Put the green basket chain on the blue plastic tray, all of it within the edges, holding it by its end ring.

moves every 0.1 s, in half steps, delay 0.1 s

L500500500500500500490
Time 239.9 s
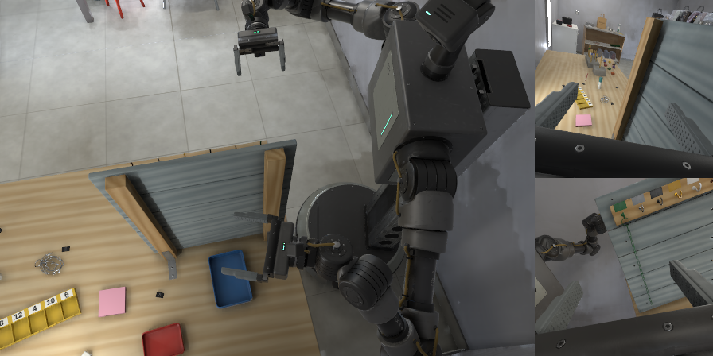C563 R501689425508507401401510492110e539715531 L484689305402507517517498599110e583720251

L490480502505498504500
L474452504514494513479
L464418502524488521500
L460388498534484527490
L469376496540484530500
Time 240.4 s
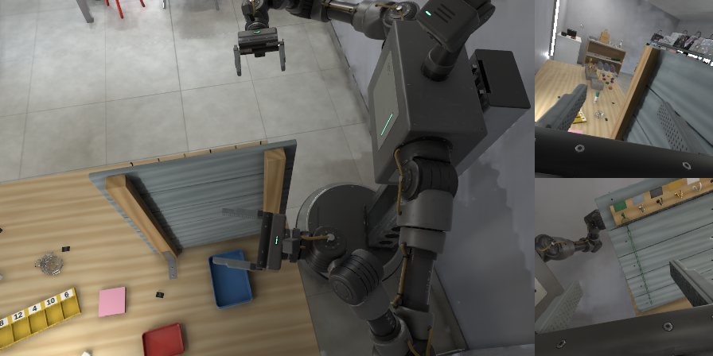C563 R501689425508507401401510492110e539715531 L477673305401491509510483598079e574712250

L484378496540488530500
L494382498540492528490
L504382506544496529500
L515386517544500529489e419458527
L522388531542506529500e420440529
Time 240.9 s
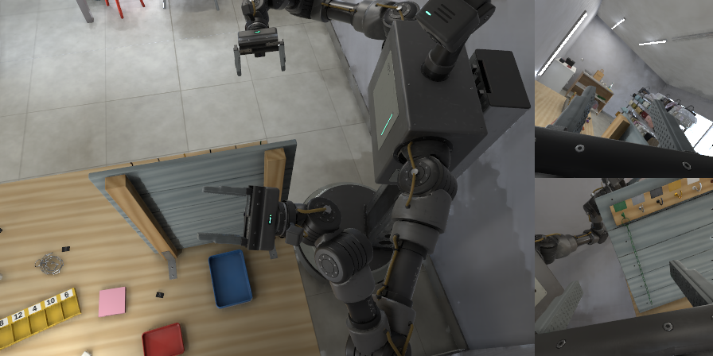C563 R501690425508507401401510492110e539715531 L476642305406466494513449585058e556701254

L528390542540510528490e427416528
L530400552532514527500e449404524
L532412557525518523500e468396519
L527428559519522517500e487392516
L525438560516524513500e496394516
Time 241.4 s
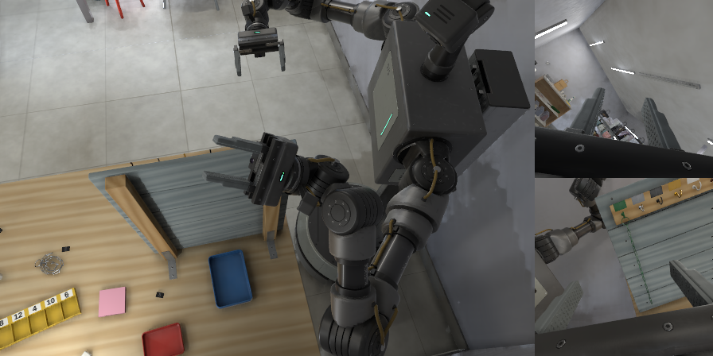C563 R501689425508507401401510492110e539715531 L483618319415448494536433565048e543676260

L520452565513524510500e498404521
L514466575509526504500e499396532
L508480584508528497500e500396535
L503498595505532487500e507390546
L497516605505534478500e515386552
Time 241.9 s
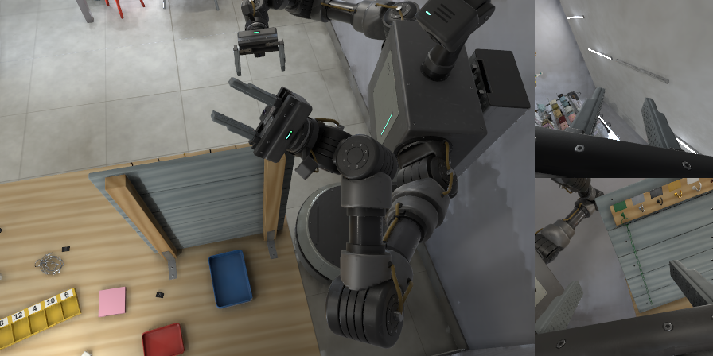C563 R501690425508507401401510492110e539715531 L486611340415448511551428548048e543648269

L495534611503532467500e530376563
L493554610504530454500e542374570
L496574602505524441500e548380581
L501588590506514433500e536402585
L510600574507502427500e540408595
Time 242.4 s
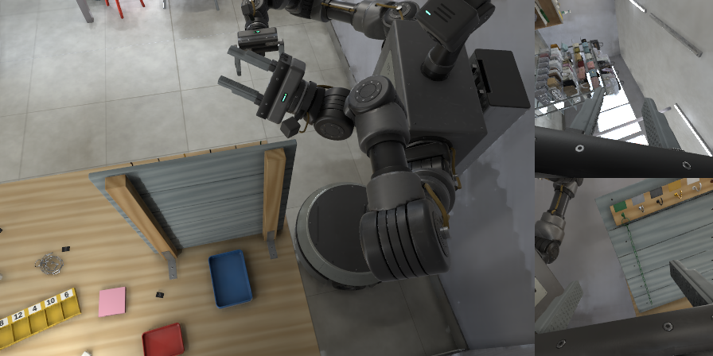C563 R501689425508507401401510492110e539715531 L485626368406486530524409534048e552618288

L518610560507490422500e541418598
L529614540505478422500e532434598
L535614521501468425500
L533606499494458426500e513462592
L529596478488452425500e512470590
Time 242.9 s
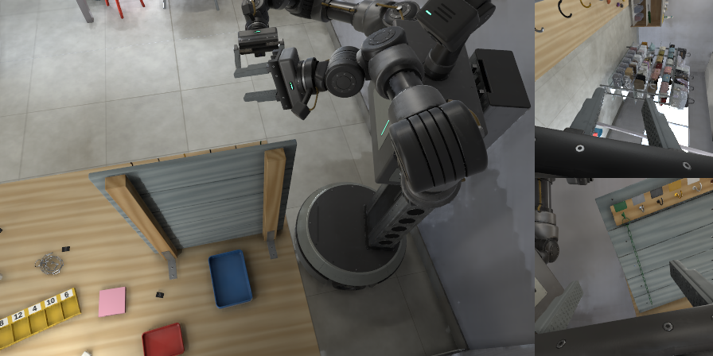C563 R501689425508507401401510492110e539715531 L492656376413549508454415527048e559601314

L524582463485452427500e505480576
L522566453485454427500e493492564
L525552452489460434500e485500550
L528544455492468442500e489500541
L529532462494474456500e490500528
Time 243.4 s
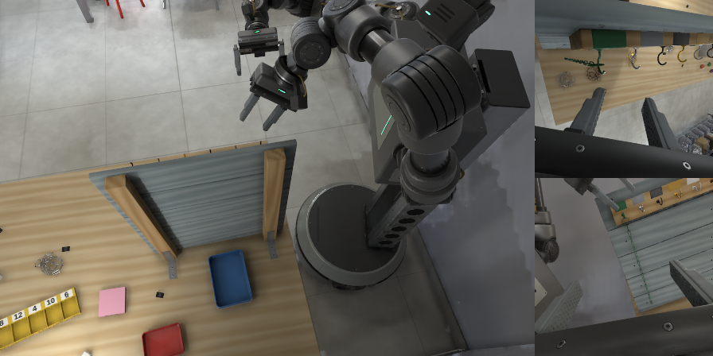C563 R500690425508507401401510492110e539715531 L498673365462589475408462506048e558599330

L525520471497480471500e489502517
L519510482498488484500e491504507
L508504492499496493500
hold
hold
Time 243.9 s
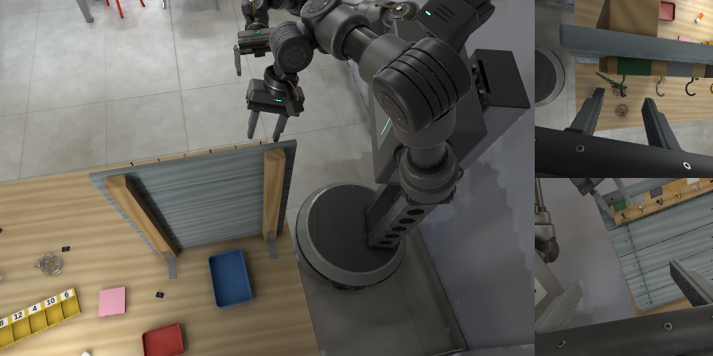C563 R501689425508507401401510492110e539715531 L502675361478593470403476498048e556600332

L502510496498500499496
L500520494496498500500
L498528490493498501495
L496532490491498501495
L496532490492498499500
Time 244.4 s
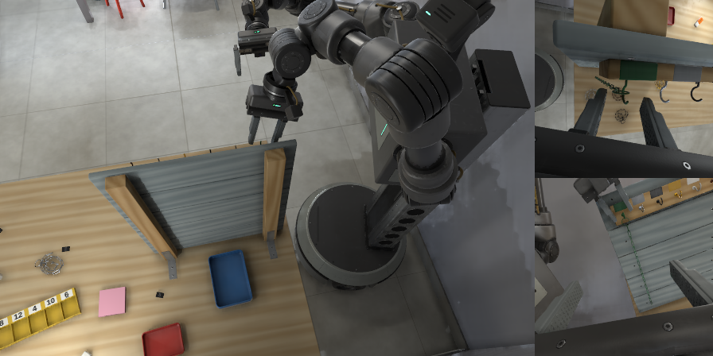C563 R501689425508507401401510492110e539715531 L502681359478591466403476497039e553601333

L497528492494498500496
L499520493496498500500
L500510496
L501504498
hold
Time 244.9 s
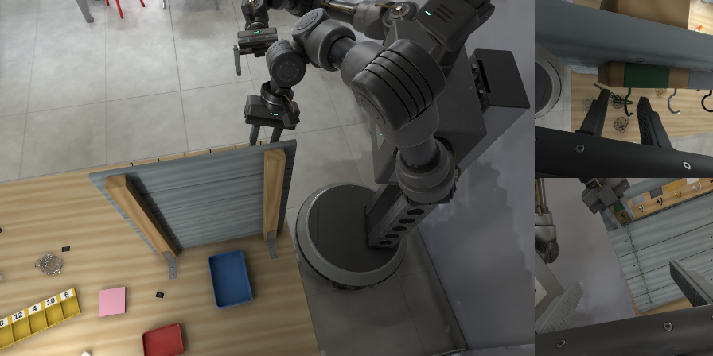C563 R501689425508507401401510492110e539715531 L501685358479590462403476497035e550603335

hold
L500500500498500499495
hold
L500500500500500500495
hold
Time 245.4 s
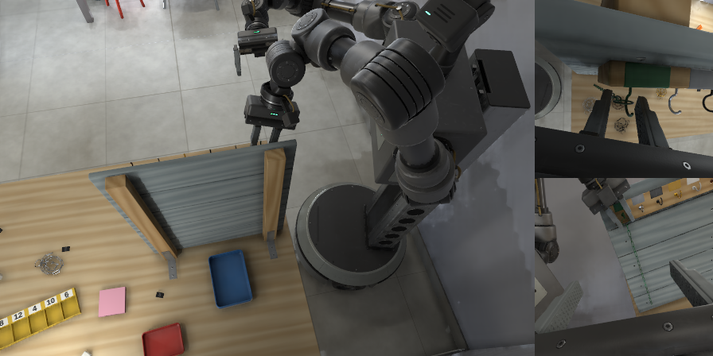C563 R501690425508507401401510492110e539715531 L501686358479590462403476497026e549603335

L501500498500500500495
hold
L500500500500500500495
hold
hold
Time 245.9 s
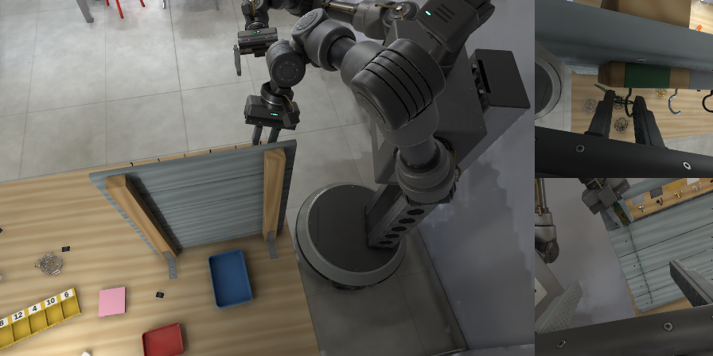C563 R501689425508507401401510492110e539715531 L501686358479590462403476497024e549603335

hold
hold
L500496500510500502500
L501492503520500504500
L501490503528500505500
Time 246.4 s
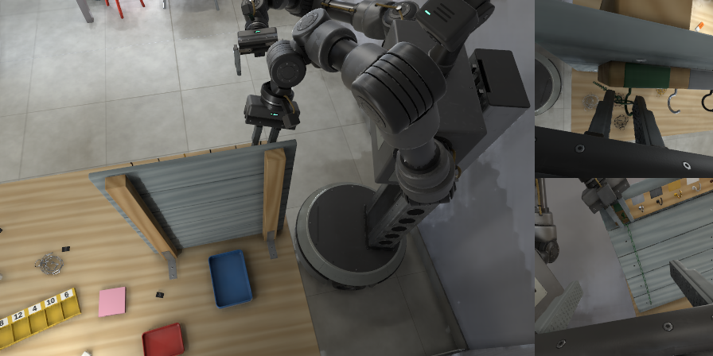C563 R501690426508507401401510492110e539715531 L501685359478592468403475495024e550603330

L498488504530500506500e514504426
L498486506528502505500
L499486508526500505500
L499488508520500504500
L500488506514500504500
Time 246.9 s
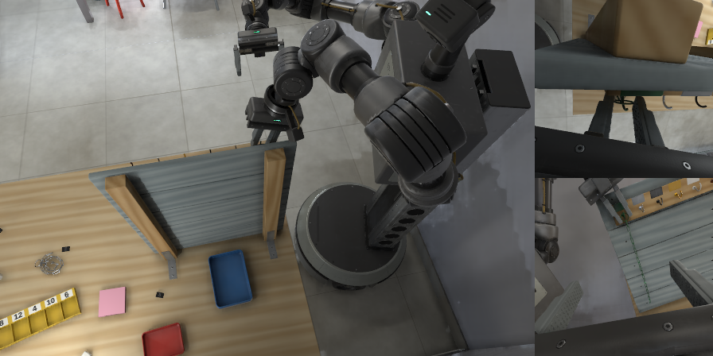C563 R501689425508507401401510492110e539715531 L501681360473596491405472489024e553605313

L500490506
L499490508
L497492512498500499500
L500492515
L509494515
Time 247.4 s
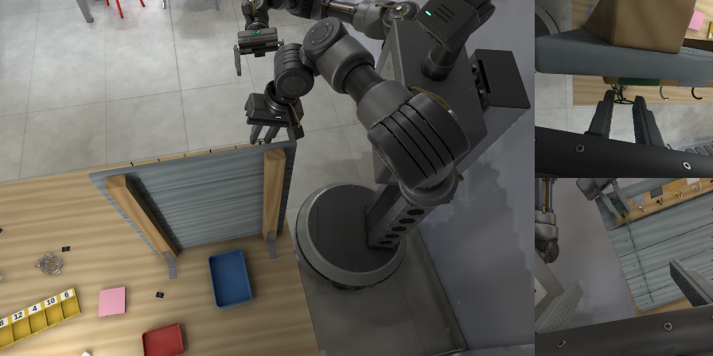C563 R501690425508507401401510492110e539715531 L500679362472596493405472488024e553604314

L521494513501500498500
L533492514504500495500
L542492518507500494500
L555490519509500493500e522496483
L562490517512500492500e523498471
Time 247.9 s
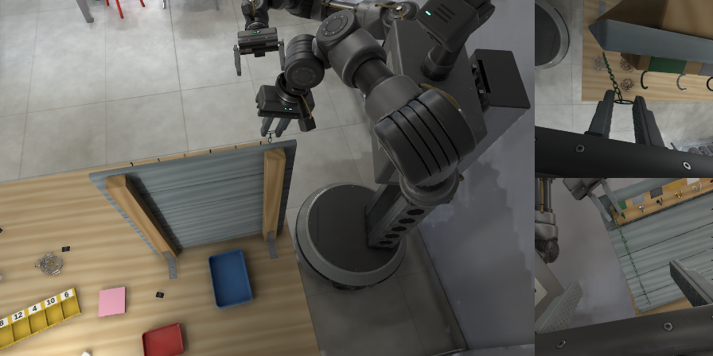C563 R501690425508507401401510492110e539715531 L509677367476597497404476487024e556603312

L570488508514502493500e510512450
L573490496516502494500e506524433
L568494479518504493500e509534417
L561496463520504493500e509548402
L550500443521506496500e517564388
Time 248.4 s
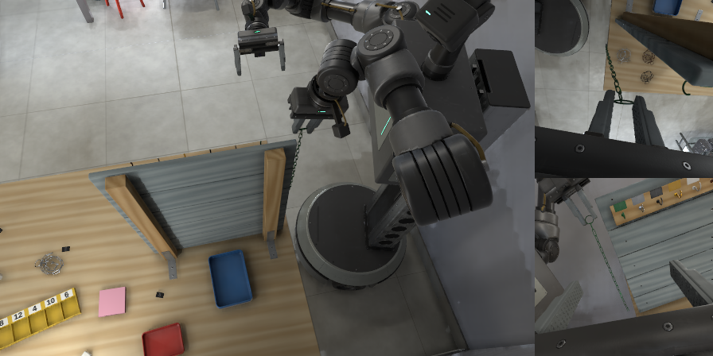C563 R501689425508507401401510492110e539715531 L528675364481597512402482487024e560610293

L536506426522506499500e532576379
L519512408520506498500e541588378
L503516401518506499500e541594392
L482520403515506500500e531590416
L461522412510506502500
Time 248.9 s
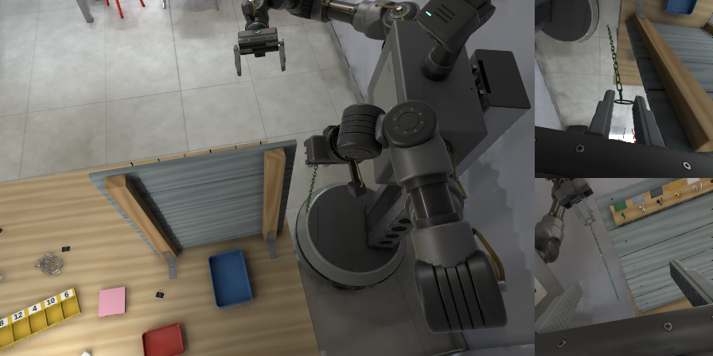C563 R501689425508507401401510492110e539715531 L531678341483593531402485489024e569633264

L439526422504504502500e506550466
L424528433e492526488
L413526444495500502500e476506505
L405526453490500504500e468486519
L400522460482498506500e464466535
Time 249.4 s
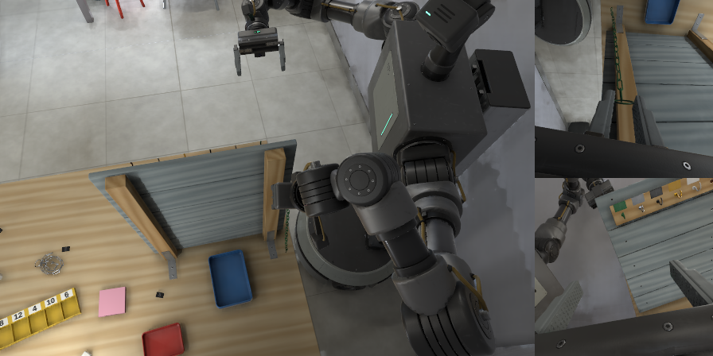C563 R501689425508507401401510492110e539715531 L511685324483593532402484492024e566640261

L397518461480496507500e458462543
L402512465479496509500e455466544
L413508470478496510500
L424506470477498512500
L434502472479498513500
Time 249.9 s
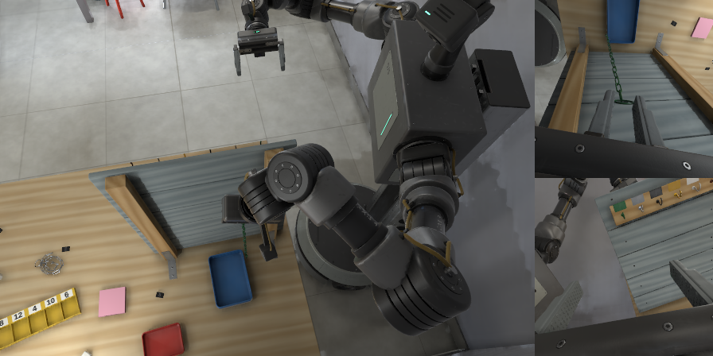C563 R501690425508507401401510492110e539715531 L487688315476596515403476493024e555632271

L445498475482498512500
L457498480485498509500
L469498485488498508500
L481498490491498505500
L490498493
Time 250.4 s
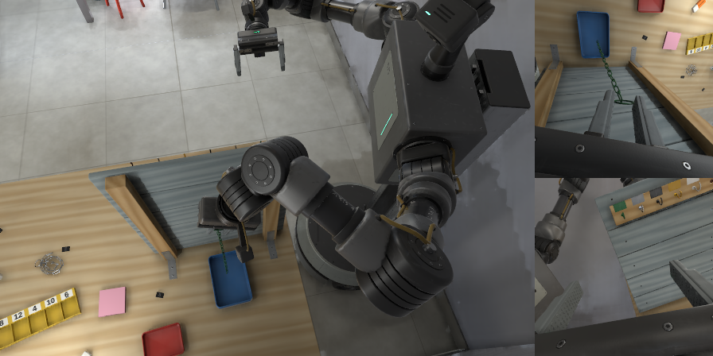C563 R501690425508507401401510492110e539715531 L477688310468595503405469495024e551630276

L496500498497500501500
L500500500
hold
hold
hold
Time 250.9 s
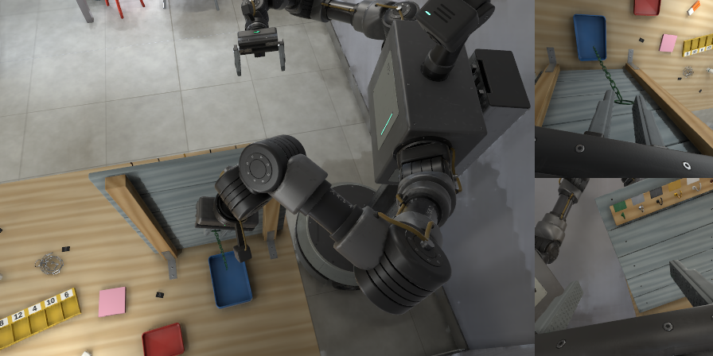C563 R501689425508507401401510492110e539715531 L477688310468595502405468495024e550630276

hold
hold
hold
hold
hold
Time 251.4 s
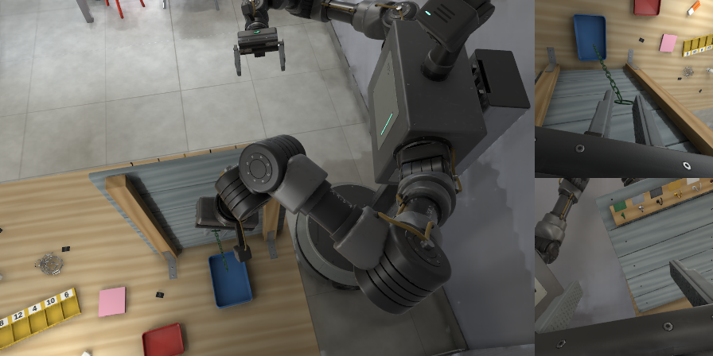C563 R501689425508507401401510492110e539715531 L477688310468595502405468495024e550630276

hold
L500502500
L500516500
L502534501
L502554501e495522485
L501570498499500502500e493528482
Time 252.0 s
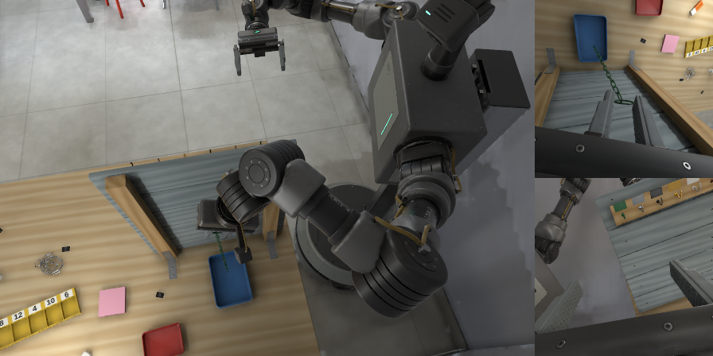C563 R501690425508507401401510492110e539715531 L477695310468595502405468495024e550633275

L501584498e486536481
L502592501
L502598501497498501500
L500596500
L500594500
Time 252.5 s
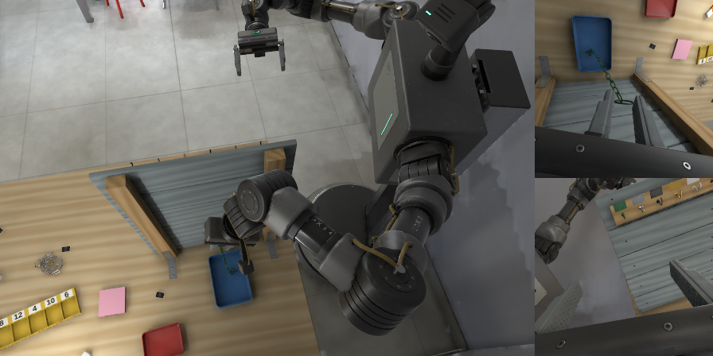C563 R501689425508507401401510492110e539715531 L477719310467595500406467495024e544644270

L502596501e478558486
L503594499499500502500e476570485
L501596498e473572491
L501596498497500501500e477564493
L501594498e481566494
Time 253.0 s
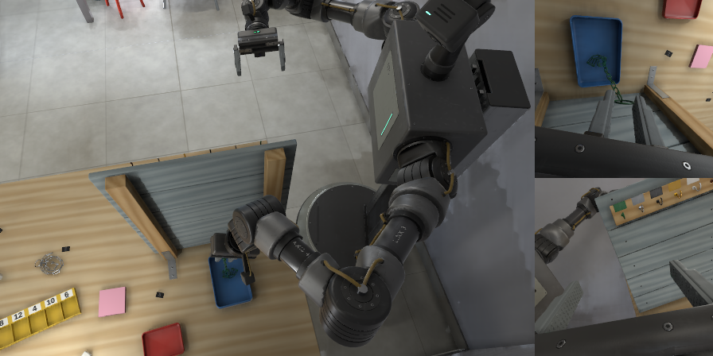C563 R501689425508507401401510492110e539715531 L477745310467594499406467495024e538661267

L502594496e485566494
L503596493499498502500e486560498
L504594486e490550498
L507592479497500501500e499552493
L508580471e508558486
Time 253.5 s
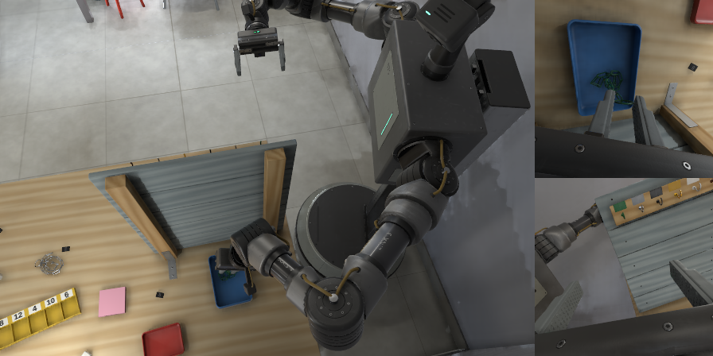C563 R501689425508507401401510492110e539715531 L478771307467594497406466495024e535677266

L510570465499500502500e517552481
L508554466e519536482
L507542473e516526487
L505530483
L505520489
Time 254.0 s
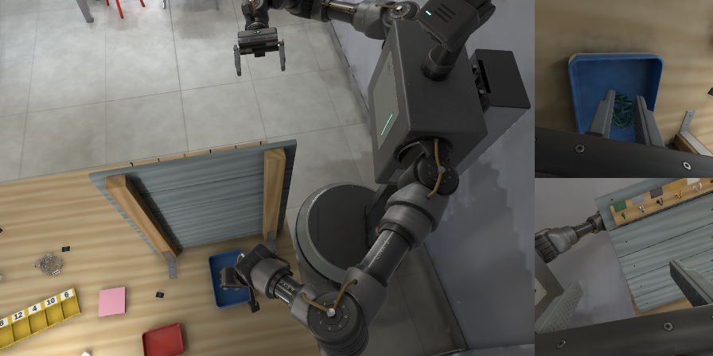C563 R501690425508507401401510492110e539715531 L480785300466594497406466495024e538686263

L502508494
hold
L500500500
hold
L499500502500500500514
hold
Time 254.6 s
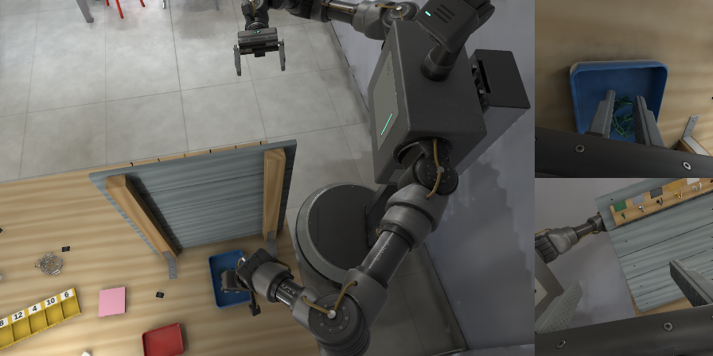C563 R501689425508507401401510492110e539715531 L480786299466594497406466495024e539687262

hold
hold
L500496500
L502486501
L504474500500500500505
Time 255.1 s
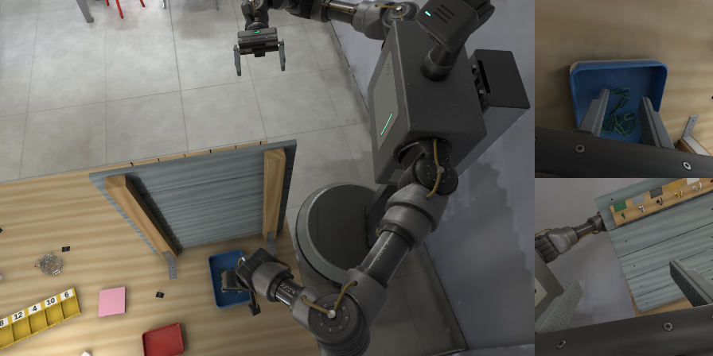C563 R501690425508507401401510492110e539715531 L480785299466594497406466495038e539686262

L506458500
L510446502500500500510
L514436502
L519432501498500499511
L521434502
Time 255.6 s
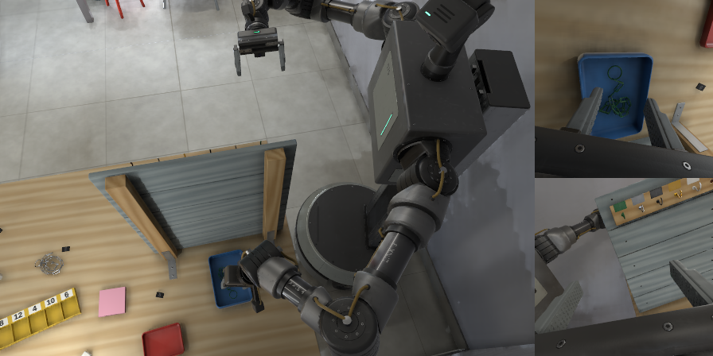C563 R501689425508507401401510492110e539715531 L483770299466594497406465495064e544680259

L521442502500500500506e519470491
L517456501
L513470501
L506486500
L502494501
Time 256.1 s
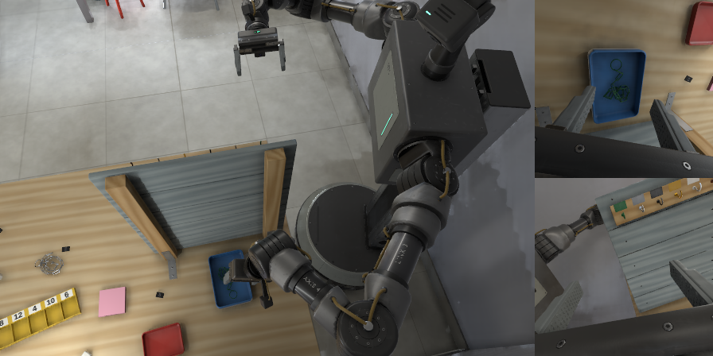C563 R501689425508507401401510492110e539715531 L487760300465594497406465495070e547675257

hold
hold
hold
hold
hold
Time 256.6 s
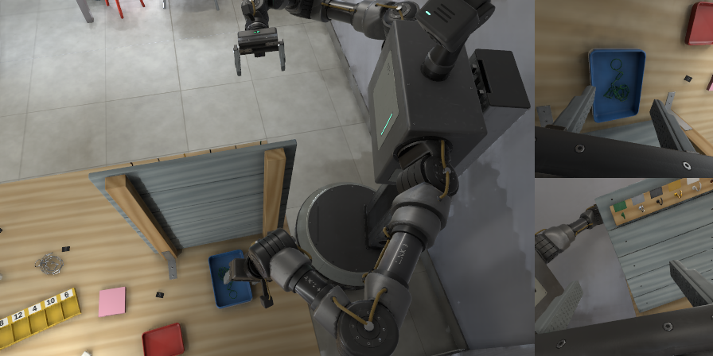C563 R501689425508507401401510492110e539715531 L487760300466594497406465495070e547675257

hold
hold
hold
